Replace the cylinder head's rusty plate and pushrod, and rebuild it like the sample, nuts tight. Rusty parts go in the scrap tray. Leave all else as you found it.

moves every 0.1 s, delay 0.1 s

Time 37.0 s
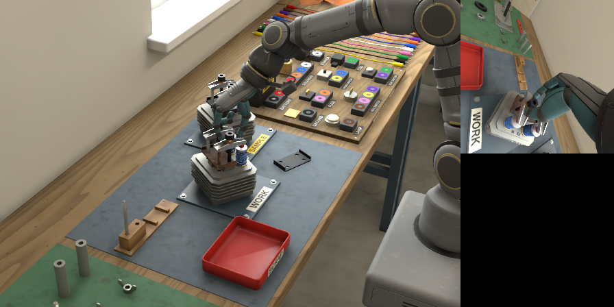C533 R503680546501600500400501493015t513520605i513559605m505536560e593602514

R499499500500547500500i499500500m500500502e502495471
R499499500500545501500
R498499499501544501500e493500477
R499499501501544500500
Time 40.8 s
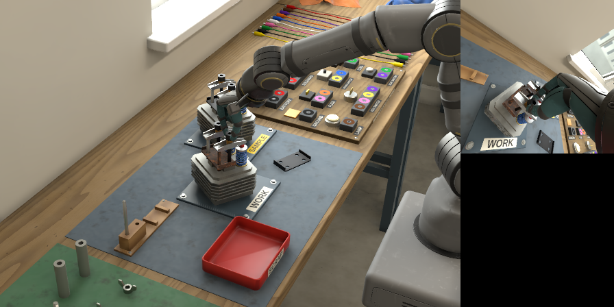C533 R503679545501600500430500572004t513528604i513552606m506536555e590601502

R501499501499454500500e511499519
R500499501500456500500
R500499501499454500500t501515495m500501499e501503528
R500499501499448500500
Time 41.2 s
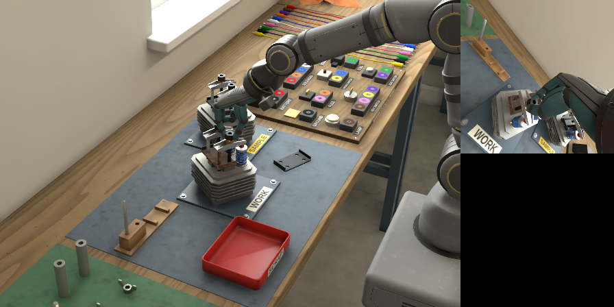C533 R503679545501600502403501525004t513528604i513552606m506537554e593601509

R500499501498443501500
R499499500498439501500
R499499500497438501500
R499499500498437500500
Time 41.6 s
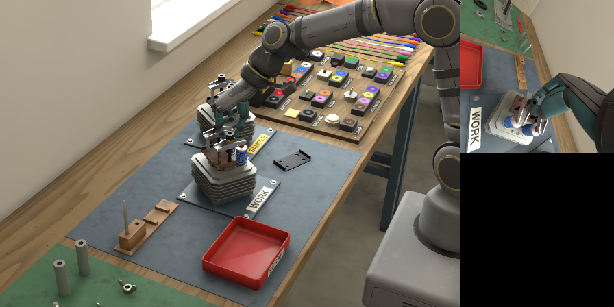C533 R503679545500600501410501456004t513527604i513551606m506537553e588606522

R500499501498441500500
R500499501499450500500
R500499501499464500500
R500499501500481500500
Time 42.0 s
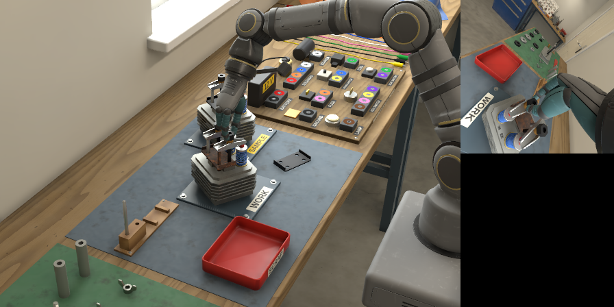C533 R503679546500600500453500412005t513527605i513551606m506537553e579616533

hold
R500499501500499500500
hold
hold
R500499500500505500500t500509497i501490497
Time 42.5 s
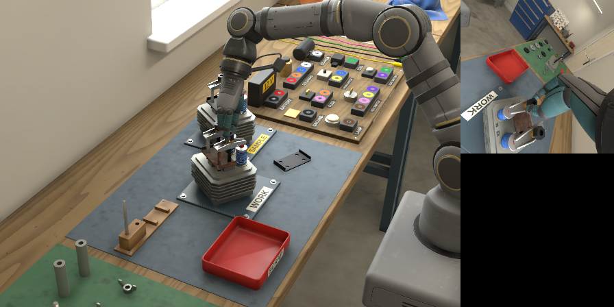C533 R503679546500600500459500409005t513527605i513551606m506537553e578618534

R500499500500512500500t500501500i500499500
R500499500500529500500t500499500i500501500
R500499500500545500500t500499500i500502500
R501500500500557500500t500498500
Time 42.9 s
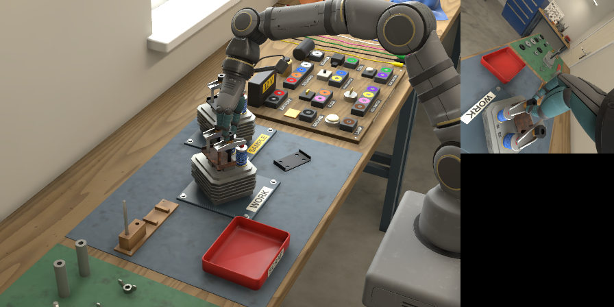C533 R503679546500600500442500419007t513525605i513553606m506537553e583612530

R501500501500561500500t501498500i500503500
R501500501500562500500t501495499i500506499m500499502
R500500501500561500500i500506499m500500504
R500500500500556500500t500497500i500503500m500500505
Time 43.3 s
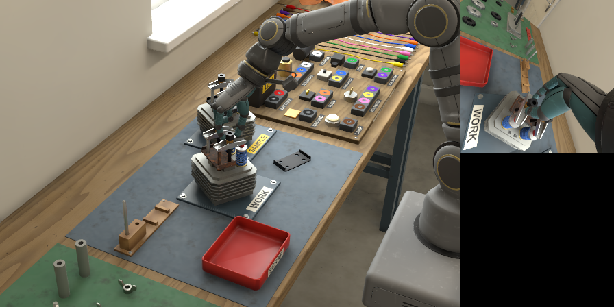C533 R503679546501600500402501478013t513521604i513557605m506537554e591603516

R500499500501550500500m500500505
R499499500501546500500t499500500i500499500m500500505e502496474
R499499500500544500500
R499499500500544501500e493500479
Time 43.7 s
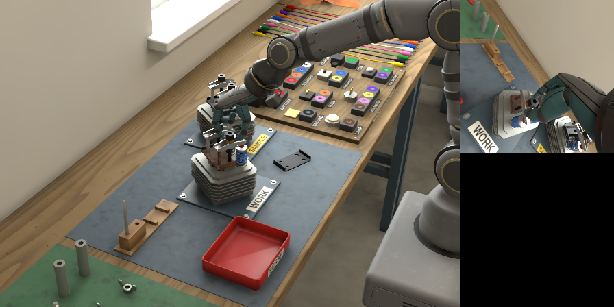C533 R503679545501600500408501538016t513520604i513559605m506537561e593601507

R500499501500547500500
R499499501501553500500
R499499502501559500500
R499499503502563500500
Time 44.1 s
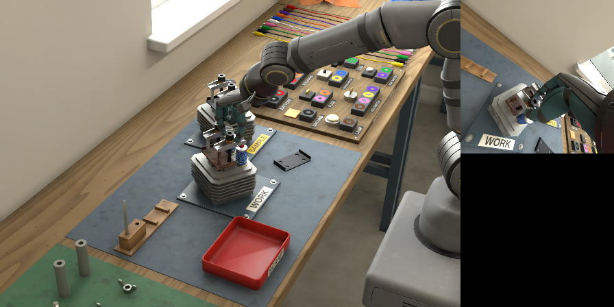C533 R503679545501600499443501582015t512520604i513558605m506537562e587602501

R500500502501563500500
R500500501501563500500
R500500500500558500500
R500500500500550499500
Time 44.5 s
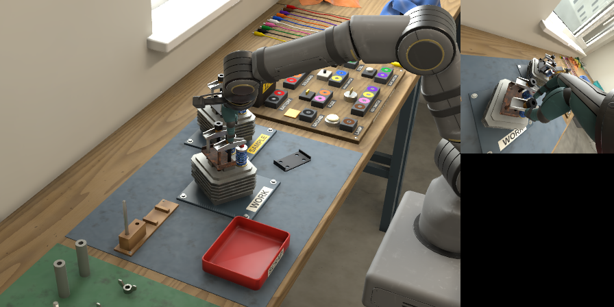C533 R503679546499600500515500599015t512520604i513558605m506537562e572610498

R500501500500536499500
R500501500500520499500
hold
hold
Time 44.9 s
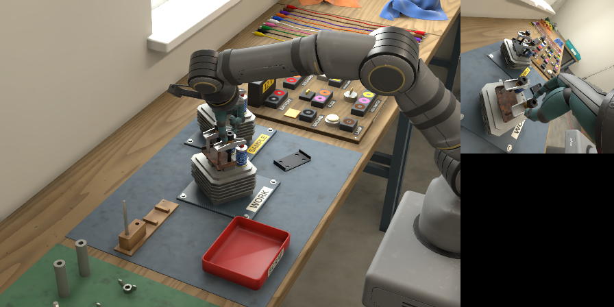C533 R503679545500600500553500585015t512520604i513558605m506537562e564616498

hold
R500499501500501500500t500501500i500498500
R500499501500502500500t500504500i500496500
R500500501500501501500i500496500
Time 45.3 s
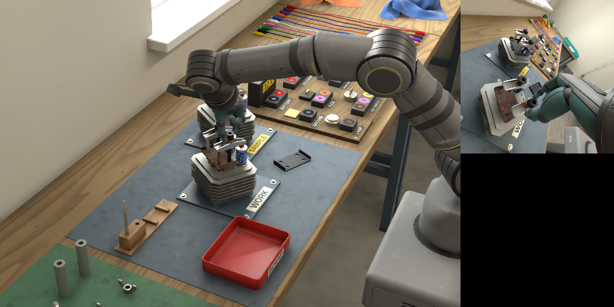C533 R503679545500600500554500584013t513521604i513557605m506537562e564616498

Rt500504500i500495500
R501500501500498500500t500504500i500495500
R501499501500496500500i500495500
R500499500500488500500t500503500i500501500
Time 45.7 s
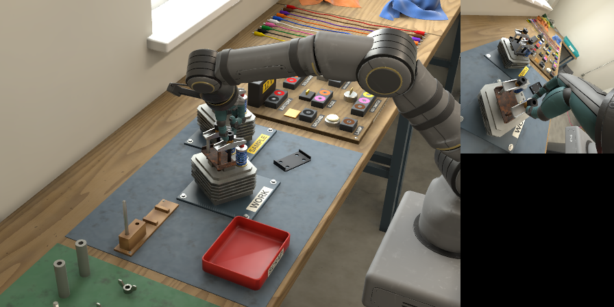C533 R503679546500600500553500585007t513525604i513553606m506537562e564616498

R500499500500478500500t500501500i500497499
R500500501500460500500t501507498i502490497m500499499
R501500501500446500500t501513496i503484495m500500497
R501499500499435500500t501515495i503483494
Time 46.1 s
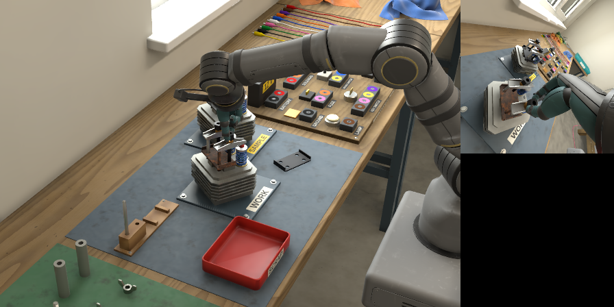C533 R503679546500600500516500599005t513526604i513551605m506537561e573609498

R500499500499433500500t501516495m500500497
R500500500500434500500m500500497
R501500499500438500500t501515495
R501500500500443500500m500500497
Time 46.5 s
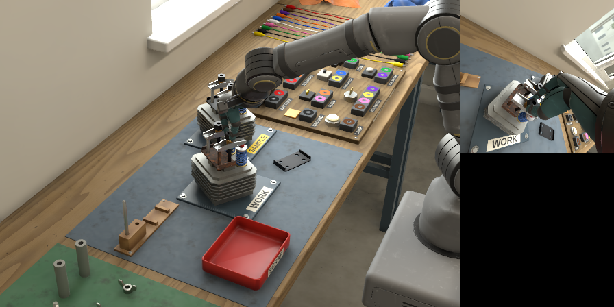C533 R503679545501600500441500580004t513527604i513552605m506537557e589602502

R501500500499449500500e516497517
R500499501499454501500
R500500501499455500500t501513495m500500498e505502524
R500500501499453500500
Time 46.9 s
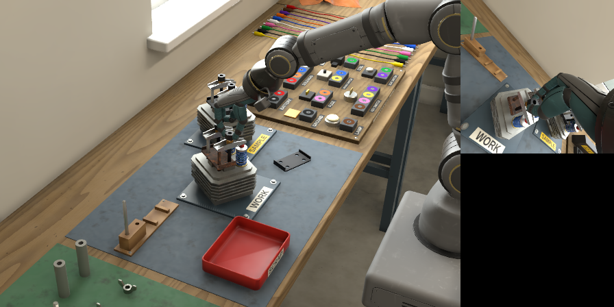C533 R503679545501600501406501534004t513528604i513552606m506537555e593601508

R500499501499450500500
R499499501498443501500e490512539
R499499500498437501500
R500499501498433501500
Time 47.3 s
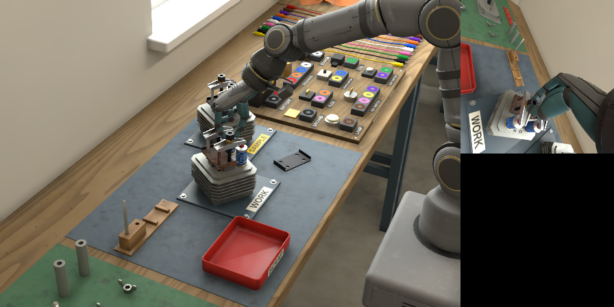C533 R503679545501600501405501469004t513527604i513551605m506537554e590605520

R500499501498433500500
R500499501499442500500
R500499501499454500500
R501499501500472500500
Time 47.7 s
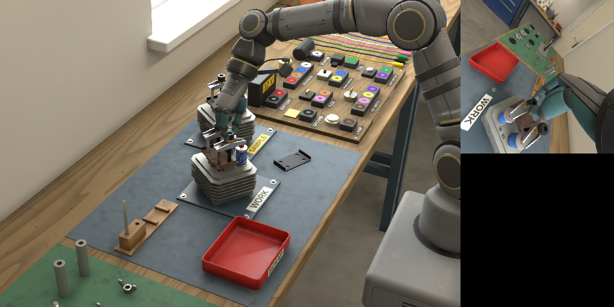C533 R503679545500600500449500414005t513527604i513551605m506537554e581616534

hold
hold
R500499501500500500500
hold
Rt500512496i502487495m500501499
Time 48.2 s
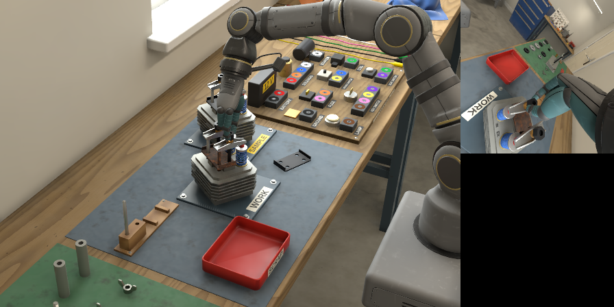C533 R503679545500600500459500409005t513527604i513551605m506537554e579618535

R500499501500504500500t500505499i501495499
R500499501500511500500t500499500i500501500m500499500
R500499500500527500500t500499500i500501500m500499501
R500500500500544500500t500498500i500501500
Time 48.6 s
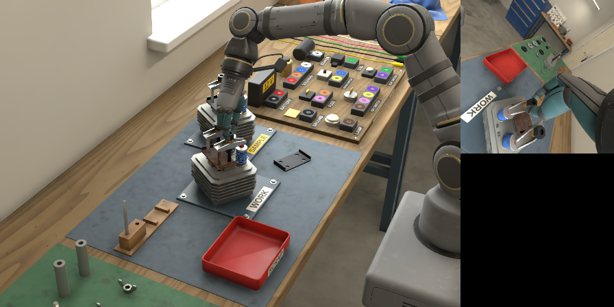C533 R503679546500600500448500414007t513525604i513553606m506537553e581616534

R501500500500557500500t500498500i500502500
R501500500500561500500t500495500i500505500m500500501
R501499501500562500500t500495500i499505500m500500504
R500499501500561500500t500497500m500500505
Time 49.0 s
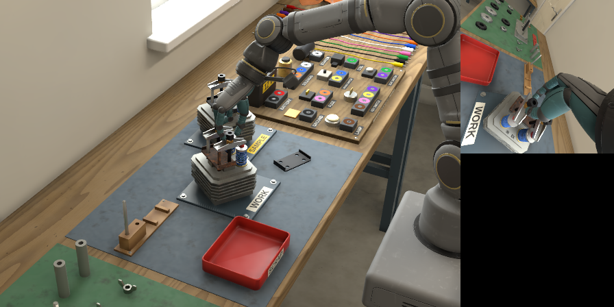C533 R503679546501600500405501468013t513521604i513557606m506537555e590605521

R500499501501557500500t500499500m499500505
R500500500501551500500m499500502
R499499500501546500500m500500502e502495472
R499499500500544501500m500500502
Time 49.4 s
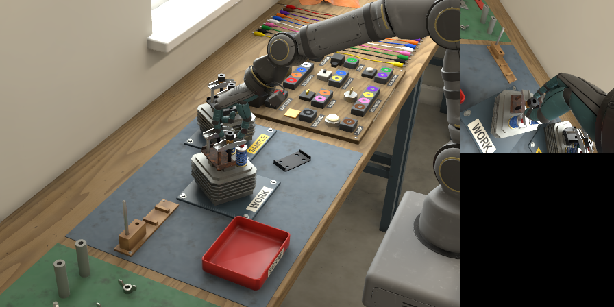C533 R503679546501600500405501531015t513520604i512559606m505536559e593601509

R498499499500544501500e493500478
R499500500500547500500m500500502
R499499501500552500500m500500502
R499499503501558500500
